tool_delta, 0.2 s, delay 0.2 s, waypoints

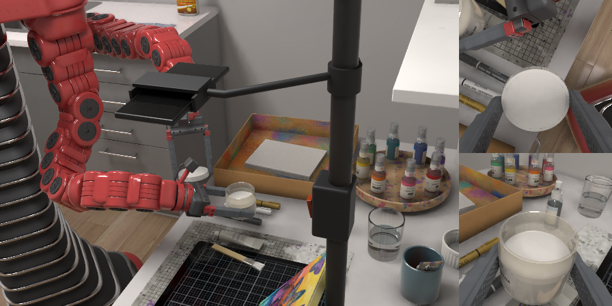R -18 751 1026, 90 37 25, 26 0 -96, 70. L -139 712 1125, 4 97 -22, -99 1 -14, 73. Camera 849, -3 51 86, 100 7 0

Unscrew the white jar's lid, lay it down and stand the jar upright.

R496605534478500508490 L530509586501520492490
